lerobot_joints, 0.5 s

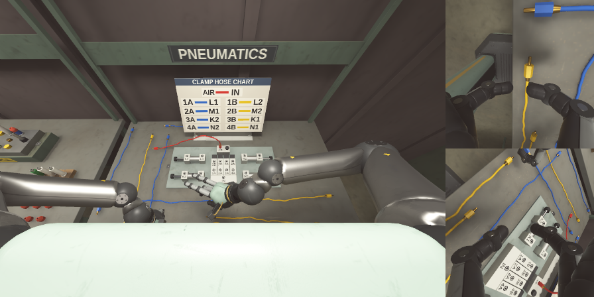R joints 58 36 -100 135 -35 -41 99, 276 66 212, 11 63 -77, 52 62 58, 30, tips 0 -25 145, 23 103 129, 0 23 147, -23 103 129. L joints 61 63 -123 130 -48 -42 -38, 187 279 65, -8 1 -100, 100 -3 -8, 16, tips 0 18 129, 23 -102 129, 0 -16 131, -23 -101 131. Torso joints 925. Base. Head 0 57. Camera 124 1 818, 54 0 -84, 0 -100 0
{"right_j1.pos": 57.8, "right_j2.pos": 36.4, "right_j3.pos": -100.3, "right_j4.pos": 134.5, "right_j5.pos": -35.3, "right_j6.pos": -40.6, "right_j7.pos": 98.6, "right_grip.pos": 24, "right_thumb_x.pos": 0.0, "right_thumb_y.pos": -25.2, "right_thumb_z.pos": 144.9, "right_index_x.pos": 23.0, "right_index_y.pos": 103.2, "right_index_z.pos": 128.6, "right_middle_x.pos": 0.0, "right_middle_y.pos": 22.7, "right_middle_z.pos": 146.7, "right_ring_x.pos": -23.0, "right_ring_y.pos": 102.7, "right_ring_z.pos": 129.1, "left_j1.pos": 60.7, "left_j2.pos": 63.2, "left_j3.pos": -123.1, "left_j4.pos": 129.7, "left_j5.pos": -48.2, "left_j6.pos": -42.0, "left_j7.pos": -38.0, "left_grip.pos": 13, "left_thumb_x.pos": 0.0, "left_thumb_y.pos": 17.5, "left_thumb_z.pos": 128.8, "left_index_x.pos": 23.0, "left_index_y.pos": -102.4, "left_index_z.pos": 128.9, "left_middle_x.pos": 0.0, "left_middle_y.pos": -16.0, "left_middle_z.pos": 130.8, "left_ring_x.pos": -23.0, "left_ring_y.pos": -101.2, "left_ring_z.pos": 130.5, "t1.pos": 925.0, "forward.pos": 0.0, "left.pos": 0.0, "turn_left.pos": 0.0, "pan.pos": 0.0, "tilt.pos": 57.2}

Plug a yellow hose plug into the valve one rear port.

{"right_j1.pos": 49.0, "right_j2.pos": 23.7, "right_j3.pos": -94.3, "right_j4.pos": 125.9, "right_j5.pos": -31.1, "right_j6.pos": -44.6, "right_j7.pos": 127.3, "right_grip.pos": 24, "right_thumb_x.pos": 0.0, "right_thumb_y.pos": -24.7, "right_thumb_z.pos": 145.3, "right_index_x.pos": 23.0, "right_index_y.pos": 103.3, "right_index_z.pos": 129.0, "right_middle_x.pos": 0.0, "right_middle_y.pos": 22.6, "right_middle_z.pos": 146.5, "right_ring_x.pos": -23.0, "right_ring_y.pos": 103.1, "right_ring_z.pos": 129.3, "left_j1.pos": 60.7, "left_j2.pos": 63.2, "left_j3.pos": -123.1, "left_j4.pos": 129.8, "left_j5.pos": -48.3, "left_j6.pos": -42.0, "left_j7.pos": -37.9, "left_grip.pos": 12, "left_thumb_x.pos": 0.0, "left_thumb_y.pos": 17.4, "left_thumb_z.pos": 128.9, "left_index_x.pos": 23.0, "left_index_y.pos": -102.1, "left_index_z.pos": 129.2, "left_middle_x.pos": 0.0, "left_middle_y.pos": -16.0, "left_middle_z.pos": 130.9, "left_ring_x.pos": -23.0, "left_ring_y.pos": -103.2, "left_ring_z.pos": 129.3, "t1.pos": 925.2, "forward.pos": 0.1, "left.pos": 0.1, "turn_left.pos": 0.0, "pan.pos": 0.0, "tilt.pos": 57.2}
